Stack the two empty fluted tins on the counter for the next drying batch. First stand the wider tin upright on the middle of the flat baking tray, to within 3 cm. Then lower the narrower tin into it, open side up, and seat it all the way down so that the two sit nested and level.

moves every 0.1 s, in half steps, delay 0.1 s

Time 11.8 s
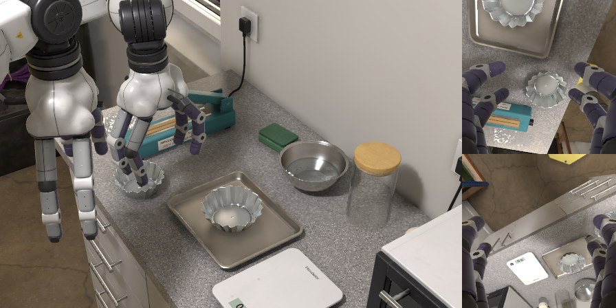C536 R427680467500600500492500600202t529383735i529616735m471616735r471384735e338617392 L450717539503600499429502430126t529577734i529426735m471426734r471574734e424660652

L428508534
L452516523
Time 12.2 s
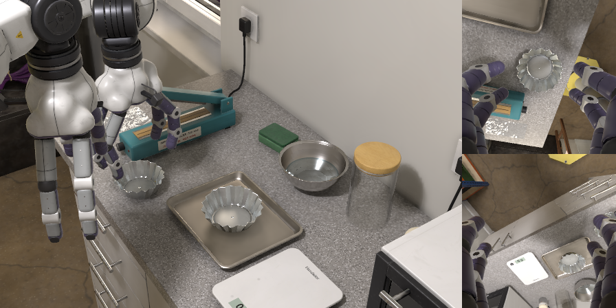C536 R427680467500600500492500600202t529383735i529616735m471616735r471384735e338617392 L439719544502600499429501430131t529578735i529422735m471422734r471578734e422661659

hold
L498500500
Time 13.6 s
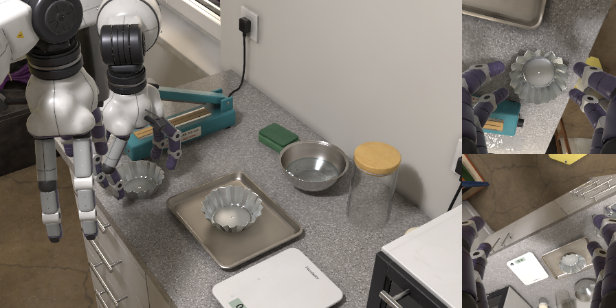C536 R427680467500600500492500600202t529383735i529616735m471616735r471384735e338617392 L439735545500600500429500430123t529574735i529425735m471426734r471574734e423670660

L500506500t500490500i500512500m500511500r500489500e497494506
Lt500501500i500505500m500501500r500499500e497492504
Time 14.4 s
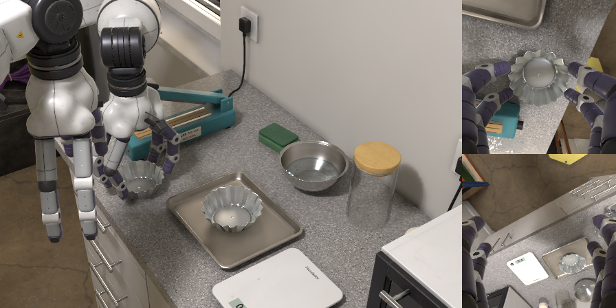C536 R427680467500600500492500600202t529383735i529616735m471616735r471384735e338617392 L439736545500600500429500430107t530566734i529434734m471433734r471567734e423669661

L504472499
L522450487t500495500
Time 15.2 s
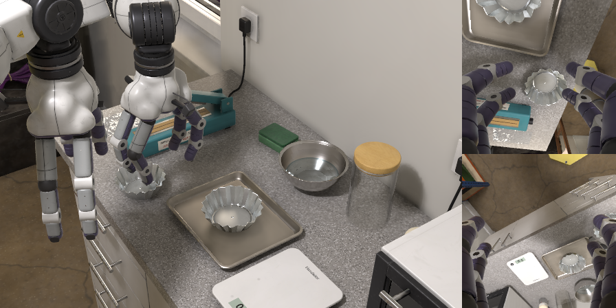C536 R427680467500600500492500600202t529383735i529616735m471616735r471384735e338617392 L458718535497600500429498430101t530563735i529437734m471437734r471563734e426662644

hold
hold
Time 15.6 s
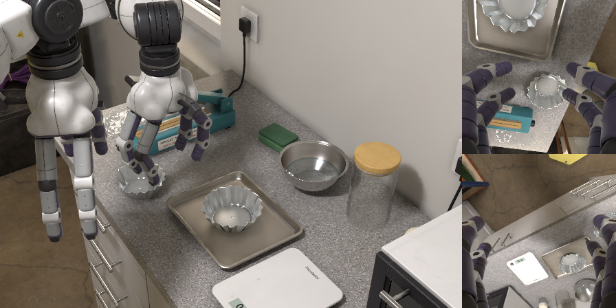C536 R427680467500600500492500600202t529383735i529616735m471616735r471384735e338617392 L459718535500600500429500430101t530563735i529437735m471437734r471563734e426662645

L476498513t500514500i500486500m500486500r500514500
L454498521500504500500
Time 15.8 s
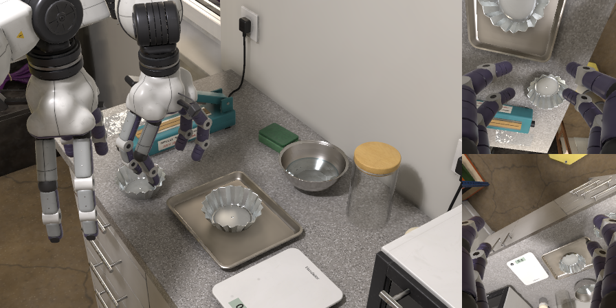C536 R427680467500600500492500600202t529383735i529616735m471616735r471384735e338617392 L458718536499600500428500430107t530566735i529434735m471434734r471566734e426662646

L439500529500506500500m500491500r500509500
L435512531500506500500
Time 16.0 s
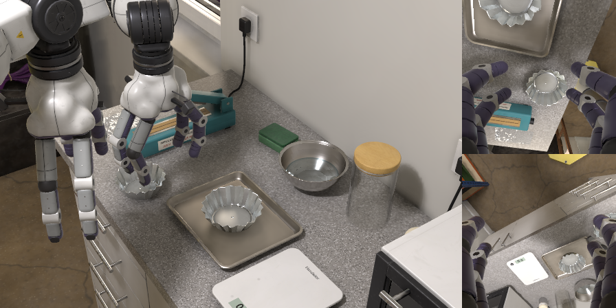C536 R427680467500600500492500600202t529383735i529616735m471616735r471384735e338617392 L452718538500600500427500432126t530576735i529425735m471425734r471575734e425662651

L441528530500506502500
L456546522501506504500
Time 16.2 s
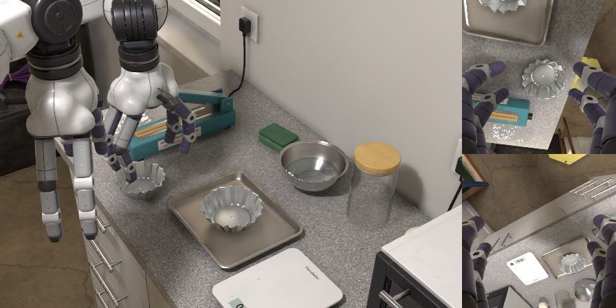C536 R427680467500600500492500600202t529383735i529616735m471616735r471384735e338617392 L445719541502600500426501433128t530577735i529423735m471423735r471577734e423664656

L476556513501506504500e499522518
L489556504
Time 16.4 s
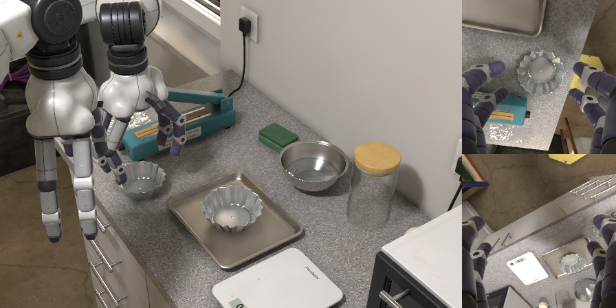C536 R427680467500600500492500600202t529383735i529616735m471616735r471384735e338617392 L441724544502600500424501435128t530577735i529423735m471423735r471577734e423666658

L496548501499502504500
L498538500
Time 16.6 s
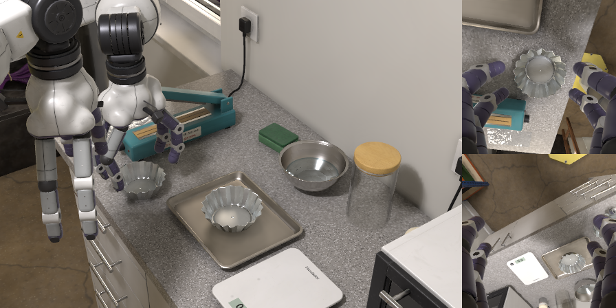C536 R427680467500600500492500600202t529383735i529616735m471616735r471384735e338617392 L440730544501600500424501435129t530577735i529423735m471423735r471577734e424668659

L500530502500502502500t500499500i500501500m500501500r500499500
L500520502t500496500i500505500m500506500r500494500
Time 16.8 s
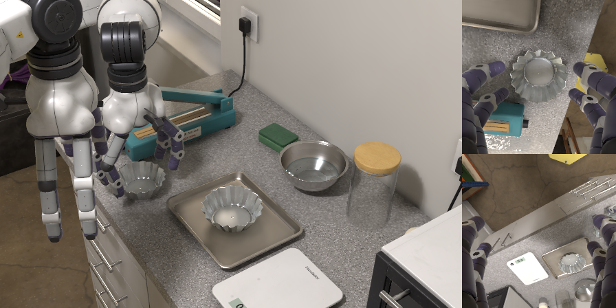C536 R427680467500600500492500600202t529383735i529616735m471616735r471384735e338617392 L440734544500600500423500436128t530577735i529423735m471423735r471577734e424670659

L500512500t500499500i500501500m500501500r500499500
Lt500497500i500504500m500505500r500495500
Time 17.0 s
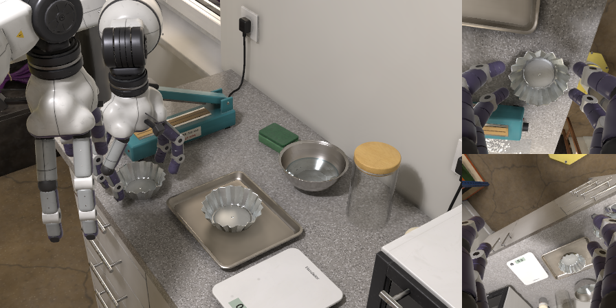C536 R427680467500600500492500600202t529383735i529616735m471616735r471384735e338617392 L440736544500600500423500436124t530575735i529425735m471426734r471574734e424671659

Lt500500499i500499500m500499500r500501500
hold
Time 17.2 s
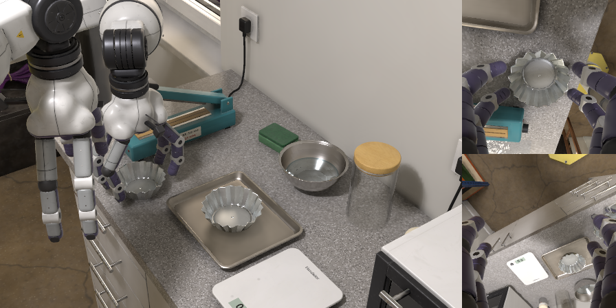C536 R427680467500600500492500600202t529383735i529616735m471616735r471384735e338617392 L440736544500600500423500436123t530574735i529426735m471427735r471573734e424671659

Lt500501500i500499500
Lt500495500i500505500m500504500r500496500
Lt500496500i500505500m500505500r500495500
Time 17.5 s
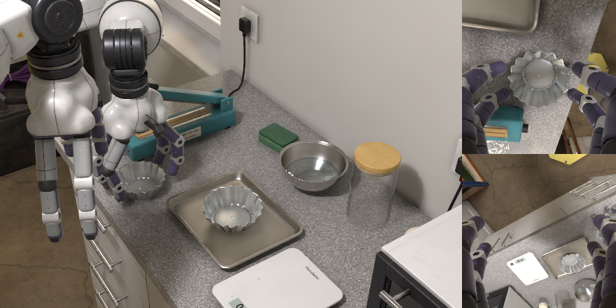C536 R427680467500600500492500600202t529383735i529616735m471616735r471384735e338617392 L440736544500600500423500436124t530575734i529426735m471426735r471574734e424671659

Lt500496500m500504500
Lt500498500i500503500m500504500r500496500
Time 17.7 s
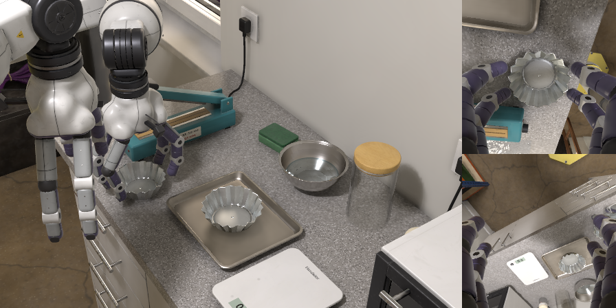C536 R427680467500600500492500600202t529383735i529616735m471616735r471384735e338617392 L440736544500600500423500436116t530571734i529429735m471430734r471570734e424671659

Lt500494500i500507500m500508500r500492500
Lt500493500i500509500m500510500r500490500
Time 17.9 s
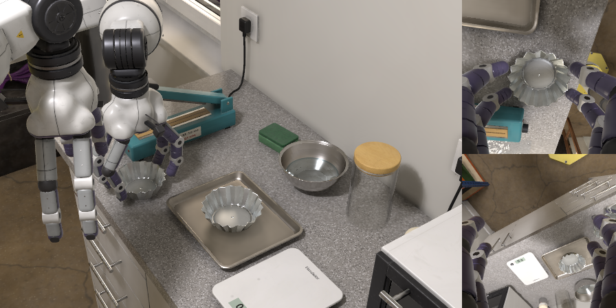C536 R427680467500600500492500600202t529383735i529616735m471616735r471384735e338617392 L440736544500600500423500436113t530570734i529431735m471431735r471569734e424671659

Li500509500
Lt500493499i500510499m500510499r500490499
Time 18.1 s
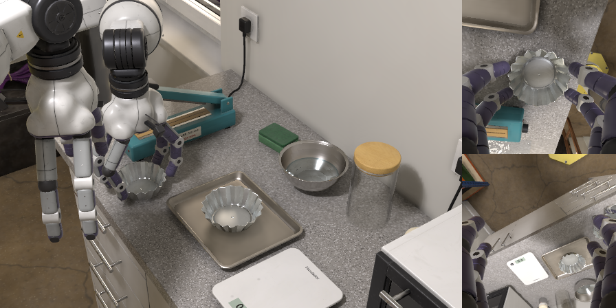C536 R427680467500600500492500600202t529383735i529616735m471616735r471384735e338617392 L440736544500600500423500436108t530567734i529434735m471434734r471566734e424671659

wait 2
Lt500494500
hold
L500496500
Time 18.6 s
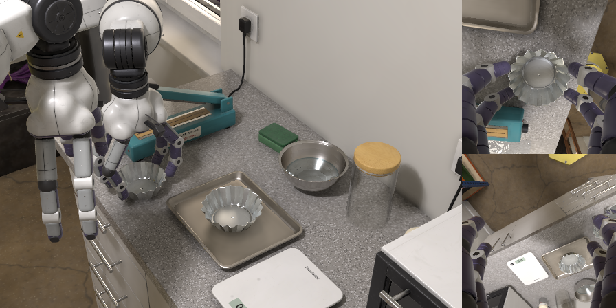C536 R427680467500600500492500600202t529383735i529616735m471616735r471384735e338617392 L440736544500600500423500436108t530567734i529434734m471434734r471566734e424671659

L502484498500498500500
L509470497
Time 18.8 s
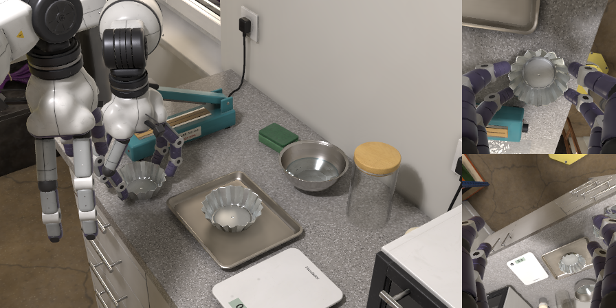C536 R427680467500600500492500600202t529383735i529616735m471616735r471384735e338617392 L441735544500600500423500436108t530567734i529434734m471434734r471566734e424671659

L526448488500498500500
L548434477
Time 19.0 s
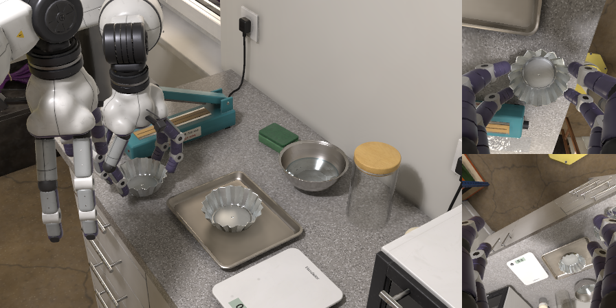C536 R427680467500600500492500600202t529383735i529616735m471616735r471384735e339617392 L443730543500600500424500435108t530567734i529434734m471434734r471566734e424669658

L570434462502496500500e509460443
L585448456
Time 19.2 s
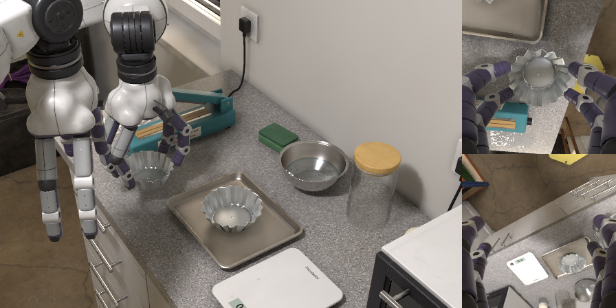C536 R427680467500600500492500600202t529383735i529616735m471616735r471384735e339617392 L450723540499600500424499435108t530567734i529434734m471434734r471566734e425665652

L597460450500496498500
L601468450
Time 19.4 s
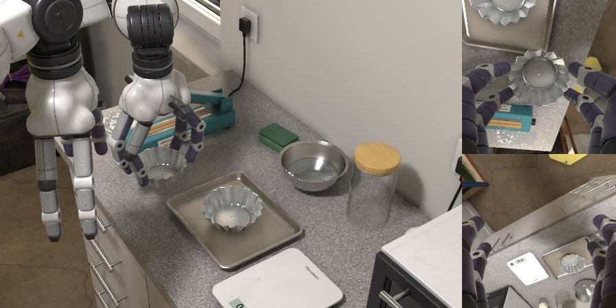C536 R427680467500600500492500600202t529383735i529616735m471616735r471384735e339617392 L459718534498600500425498434108t530567734i529434734m471434734r471566734e427663644

L603478449501496494500
L601484448501496492500
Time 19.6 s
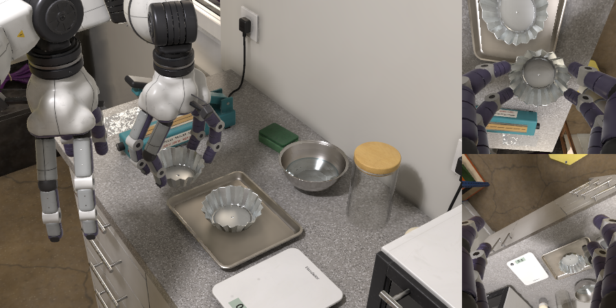C536 R427680467500600499492501600202t529383735i529616735m471616735r471384735e339617392 L470715529496600500426497433108t530567734i529434734m471434734r471566734e428662634

L601492448501496492500
L596498452499496492500
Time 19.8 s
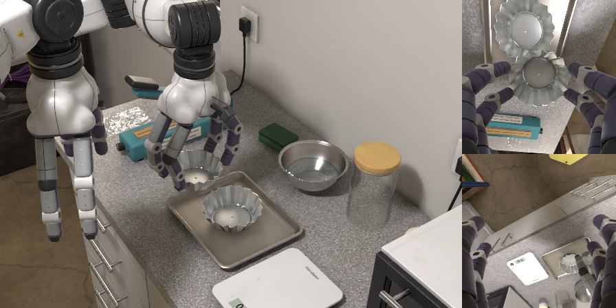C536 R427680467500600499492501600202t529383735i529616735m471616735r471384735e339617392 L480714524496600500427497432108t530567734i529434734m471434734r471566734e429661624

L585506458
L568512466500496490500
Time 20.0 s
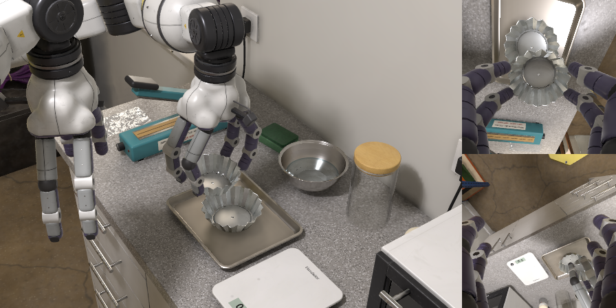C536 R427680467500600500492500600202t529383735i529616735m471616735r471384735e339617392 L489714520496600500427497431108t530567734i529434734m471434734r471566734e429661614

L546516477
L526516488
